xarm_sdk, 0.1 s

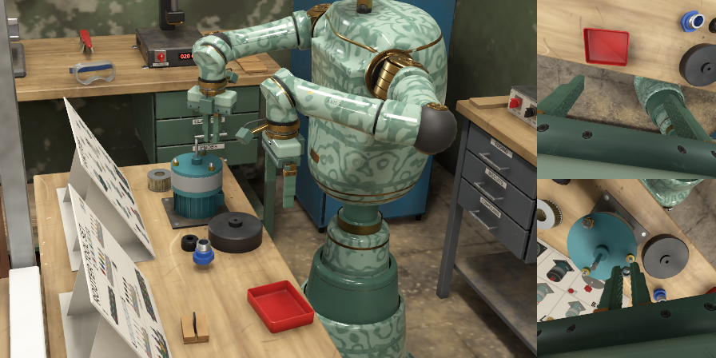R 427 10 224, 1 0 -100, -83 56 -1, 12. L 372 383 263, 0 0 -100, 0 -100 0, 110. Base. Camera 822 1706 979, -27 -85 -45, -96 29 4
right.set_servo_cartesian([427.1, 10.1, 223.9, -179.6, 0.2, -124.4])
right.set_gripper_position(93)
left.set_servo_cartesian([372.1, 382.5, 262.9, -179.8, 0.2, 0.0])
left.set_gripper_position(850)
base.move(0.0, 0.0, 0.0)

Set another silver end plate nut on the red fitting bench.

right.set_servo_cartesian([422.3, -17.4, 235.5, -180.1, 0.1, -147.9])
right.set_gripper_position(1)
left.set_servo_cartesian([372.0, 382.4, 263.1, -179.8, 0.2, 0.0])
base.move(0.0, -0.2, 0.0)
